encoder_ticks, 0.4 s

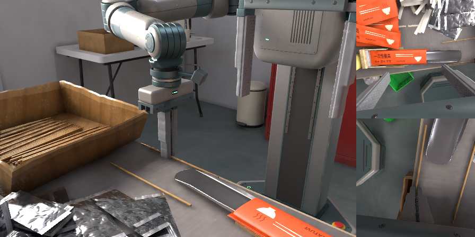R joints 84 20 -94 93 84 -84 -17, 613 -45 15, 0 0 -100, 100 0 0, 3. L joints 105 37 -94 84 101 -96 46, 676 255 228, 0 0 -100, 0 -100 0, 128. Torso joints 589. Camera 1104 441 366, -69 -63 -36, -68 74 0
3008,2279,981,3108,3008,1087,1860,3,3246,2474,975,3000,3202,953,2576,128,589

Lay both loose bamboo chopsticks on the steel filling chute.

3047,2209,990,3042,3049,1073,1891,0,3252,2472,977,2996,3206,947,2574,128,582
